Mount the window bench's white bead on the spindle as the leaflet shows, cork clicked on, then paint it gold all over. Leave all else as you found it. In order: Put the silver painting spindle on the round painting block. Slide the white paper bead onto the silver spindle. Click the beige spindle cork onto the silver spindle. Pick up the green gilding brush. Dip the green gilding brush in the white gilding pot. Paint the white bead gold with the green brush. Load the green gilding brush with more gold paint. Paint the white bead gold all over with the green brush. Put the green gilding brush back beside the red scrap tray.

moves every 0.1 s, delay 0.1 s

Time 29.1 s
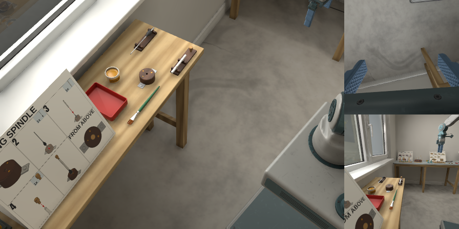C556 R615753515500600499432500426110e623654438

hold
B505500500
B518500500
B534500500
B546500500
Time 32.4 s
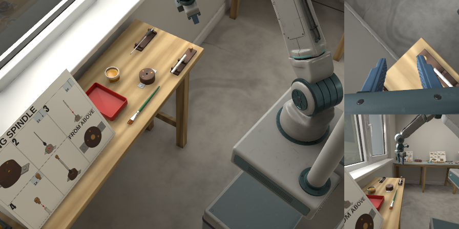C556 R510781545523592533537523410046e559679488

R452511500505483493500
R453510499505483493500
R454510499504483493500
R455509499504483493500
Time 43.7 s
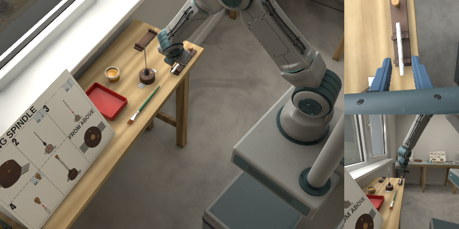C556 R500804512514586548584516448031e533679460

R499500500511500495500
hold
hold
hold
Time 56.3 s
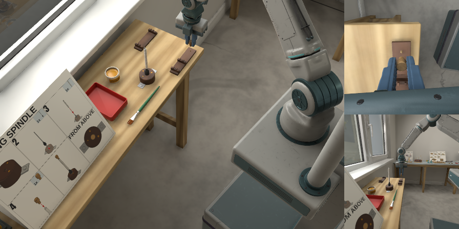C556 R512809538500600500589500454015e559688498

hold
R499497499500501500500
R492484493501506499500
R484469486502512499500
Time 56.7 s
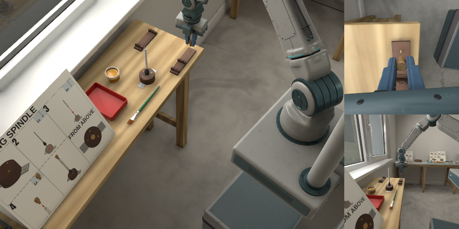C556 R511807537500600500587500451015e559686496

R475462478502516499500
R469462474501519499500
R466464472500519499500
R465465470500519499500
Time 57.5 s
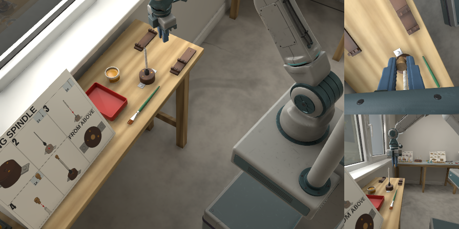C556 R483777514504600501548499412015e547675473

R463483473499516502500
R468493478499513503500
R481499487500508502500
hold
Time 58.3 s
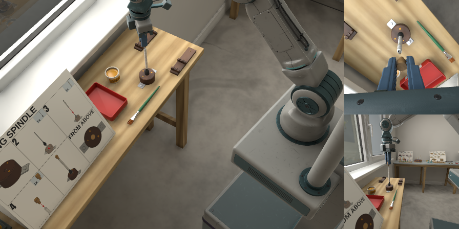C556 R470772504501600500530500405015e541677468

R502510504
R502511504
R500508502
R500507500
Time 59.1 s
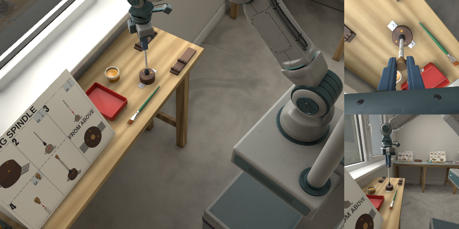C556 R470778505501600500530500405015e540679470

hold
hold
R501503500
R501501500
R500499500
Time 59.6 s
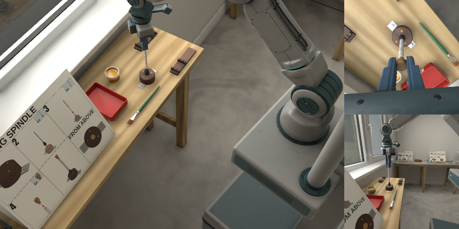C556 R470778505501600500530500405015e540679470

R500497500
hold
hold
R500499500
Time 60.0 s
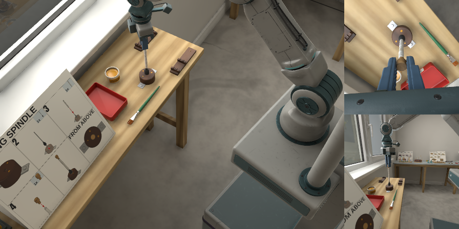C556 R470777505501600500530500405015e540679470

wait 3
R500501500
R500503500
R500503500
R500503500
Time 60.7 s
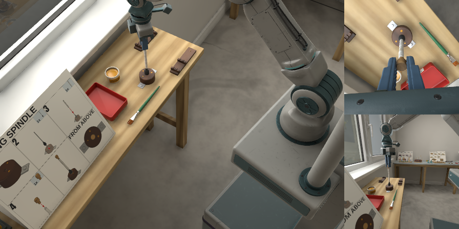C556 R470778505501600500530500405015e540679470

R501503500
R501503500500500500525
hold
hold
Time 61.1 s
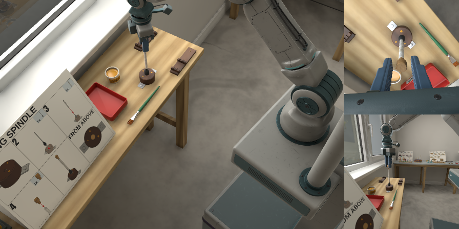C556 R470779505501600500530500405040e540679470

R500500500
R500497500
R500482499500499500500
R501467495499496500491
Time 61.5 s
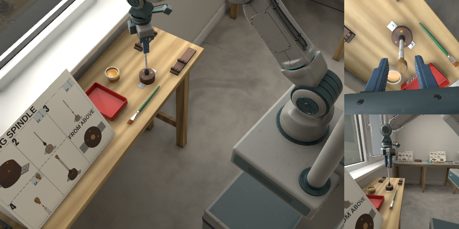C556 R470776505501600500531500405040e540678469

R504469479499490501500
R506484464499484502500
R505507457499481502500
R503526459498481501500e499496490
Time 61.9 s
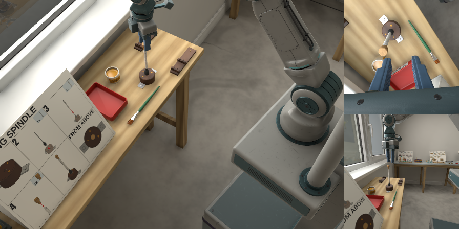C556 R472769492499600499550500413031e546671464

R501540467498481501500
R499547474498481502500
R499550481499482502500
R499551487499482502500
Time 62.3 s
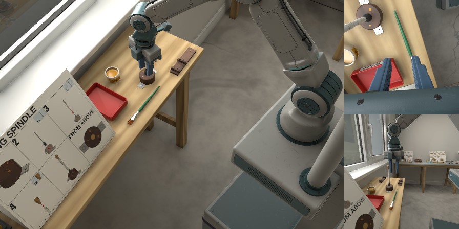C556 R472788481498600496572499430031e541675465

R498547489499483502500
R499540493499485502500
R499523496500491501500
R500507498
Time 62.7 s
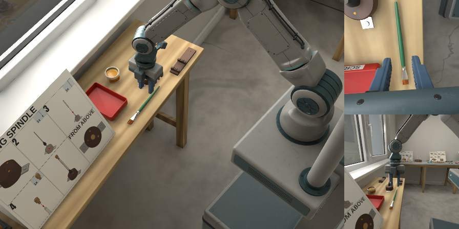C556 R472805477497600494585500447031e535683470

hold
hold
hold
hold
R499519501497500502494
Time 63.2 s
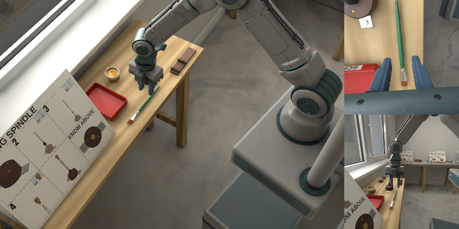C556 R472805477497600494585500447031e535683470

R498536502494500504500
R497538501495501503500
R498529498
R498520497
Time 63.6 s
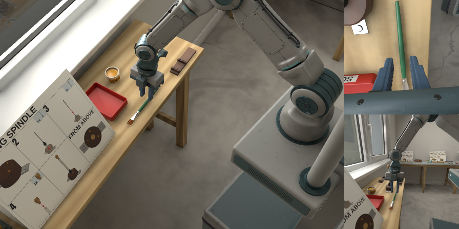C556 R471817477493599488584500446025e531693476

R499513499
R500506500
hold
hold
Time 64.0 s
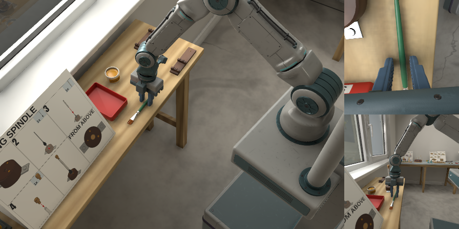C556 R470822477493599489584500446025e529695477

R500503499500500500475
hold
hold
hold
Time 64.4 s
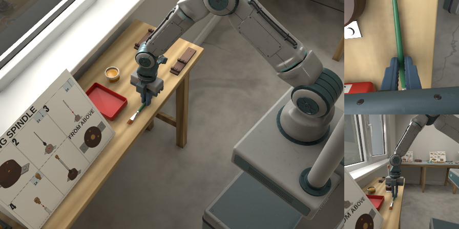C556 R471822477493599489584500446009e529695476

hold
hold
R500489501
R500475500
R499464498503498500500
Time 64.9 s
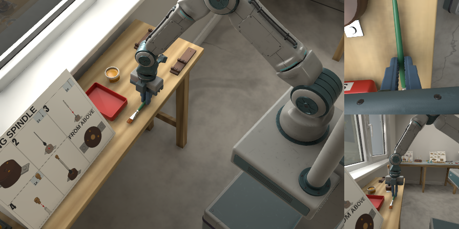C556 R470817477493599489584500446009e531691476

R497463495507495499500
R491464491511492498500
R484466490512489498500
R475470495512487498500
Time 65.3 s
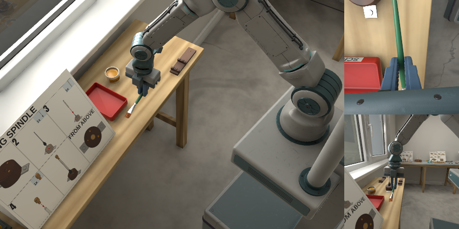C556 R467801474495600501590505457009e533682464

R468474503511487498500
R464479514511487497500
R463483523511487496500
R464487530511487495500
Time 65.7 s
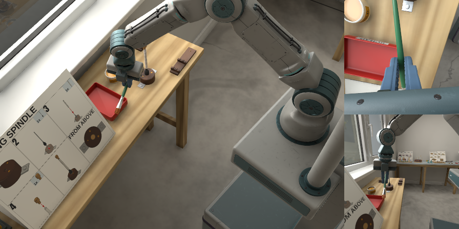C556 R452792479498599517597506476009e526686459

R467489532510487495500
R471491530509487496500
R476492526508488496500
R486495516505493497500
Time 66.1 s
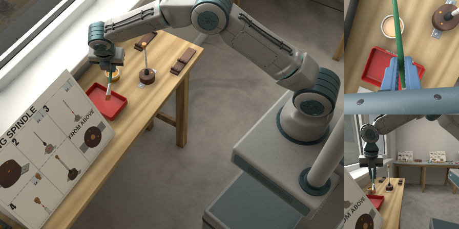C556 R439788491501596529600501495009e519698460

hold
hold
hold
R499501519506499500500
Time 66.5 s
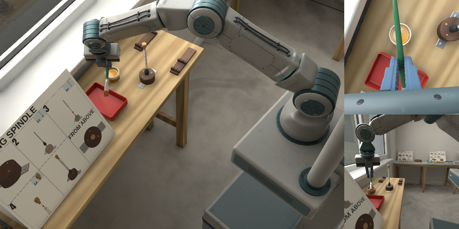C556 R438787493501595531600500497009e518699460

R499501538512499500500
R500500550516500500500
R501498552517500500500
R500502547517500500500
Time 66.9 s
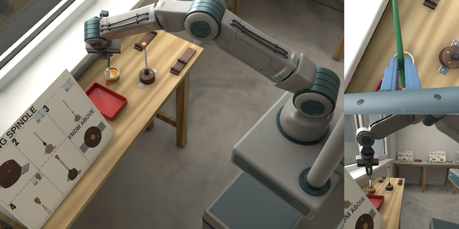C556 R438787512501587550600500498009e516703460

R501510538515500500500
R500518522509500500500
R501523508
R500524501
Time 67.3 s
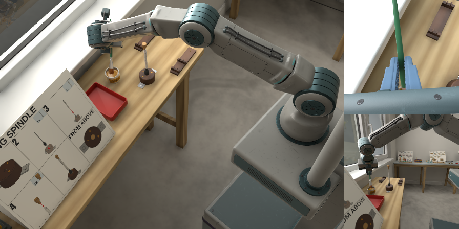C556 R438794523502579561600500498009e513710460

R500523499
R500515499
hold
hold
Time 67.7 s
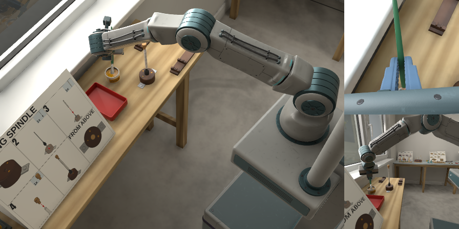C556 R438800522501579561600500498009e511714460

hold
hold
hold
hold
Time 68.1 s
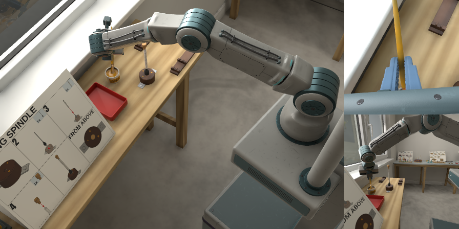C556 R438800522501579561600500498009e511713460

hold
R500484500
R500469500
R501459500498498499500
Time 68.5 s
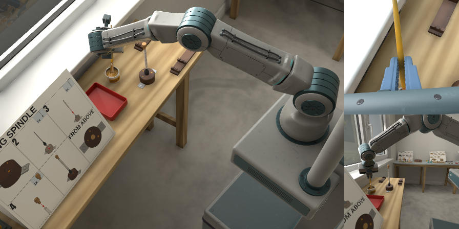C556 R438794522501579561600500498009e513710460

R502459500495496498500
R505457502491492497500
R510457505488489496500
R515459507486488496500
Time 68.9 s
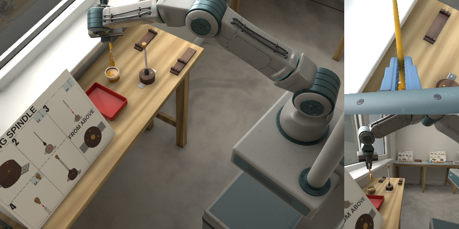C556 R440776523499586552599496509009e520699465

R518463507485488496500
R522467508486487496500
R525472509486487496500
R529480509486487496500
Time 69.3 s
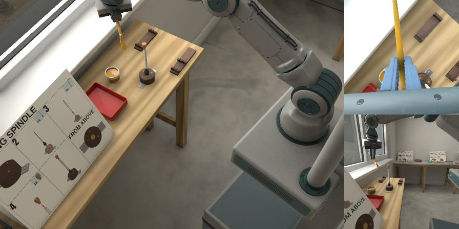C556 R449761526496595532596494529009e532690474

R533488509486487496500
R537497509486487496500
R539504509487487496500
R538512509488487497500
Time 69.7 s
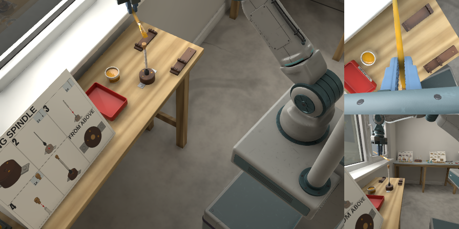C556 R465759530497599512588497548009e543686483

R534515508489489497500
R521510505493494498500
R507504502
hold
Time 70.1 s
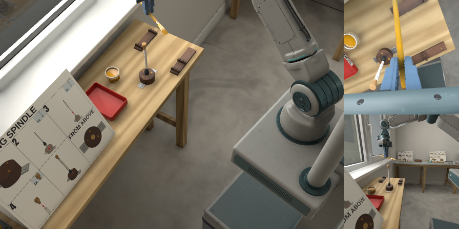C556 R474763532499600501582500557009e549686489

hold
hold
hold
hold
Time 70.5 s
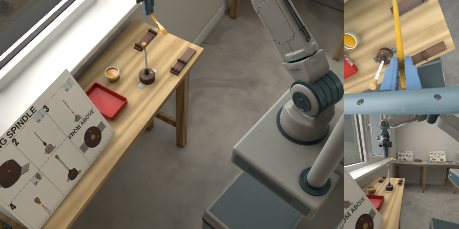C556 R474763532499600501582500557009e549686489

hold
hold
hold
hold
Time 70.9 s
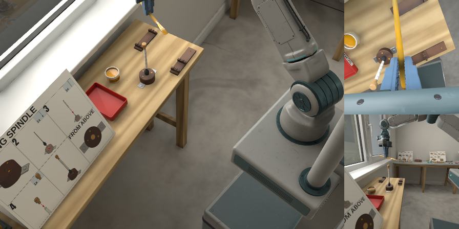C556 R474763532499600501582500557009e549686489

R499502500
R492513500501500500500
R483526498501500501500
R474536494501500501500
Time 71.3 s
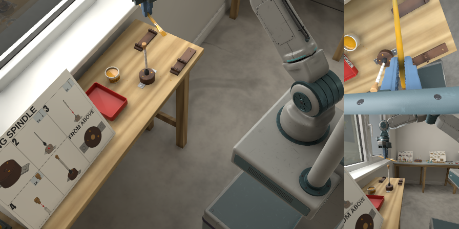C556 R470769532499600502582500557009e546689489

R470536492502500501500
R475527492
R484516494501500501500
R492506497501500502500
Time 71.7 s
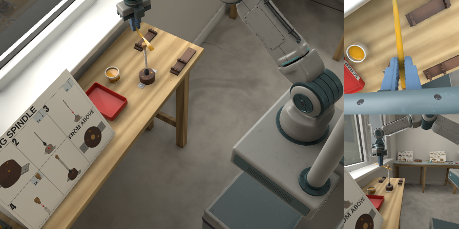C556 R460781529498600504582500557009e537698489

R496501498
R497499498
R498499498
R499500499
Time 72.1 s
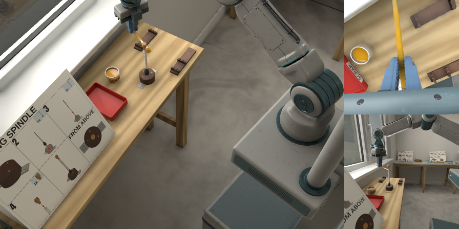C556 R459781528497600504582500557009e537698489

hold
hold
R499500499
hold
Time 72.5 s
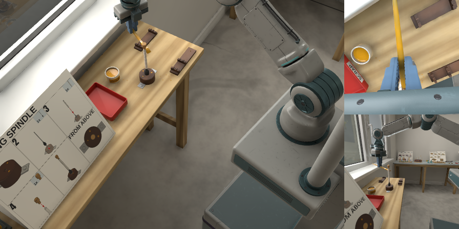C556 R458781528497600504582500557009e537698489

R498500499
R498500499
R498500498
R499499498
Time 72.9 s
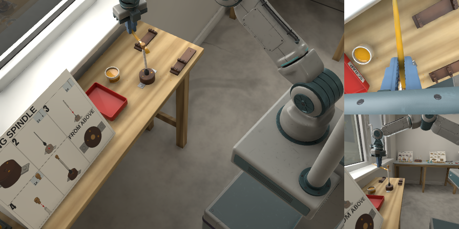C556 R458781527497600504582500557009e536699488

R499499499
hold
hold
hold
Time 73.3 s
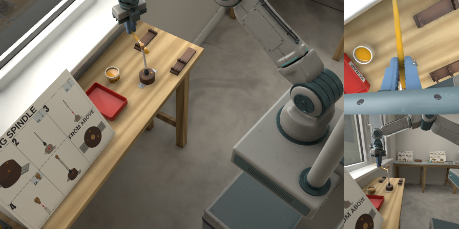C556 R457781527497600504582500557009e536699488

R500499500
R500498500
R500496500
R500495500
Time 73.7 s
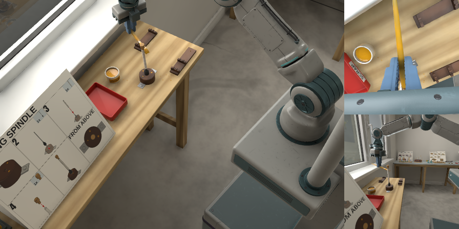C556 R457780527497600504582500557009e536699488

R500495499
R499496499
R500500500
R500505501
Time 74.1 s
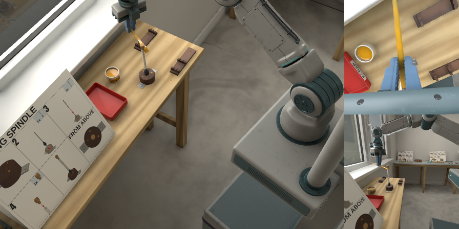C556 R457779527497600504582500557009e536698488

R500507501
R500506500
R501506500
R501507500
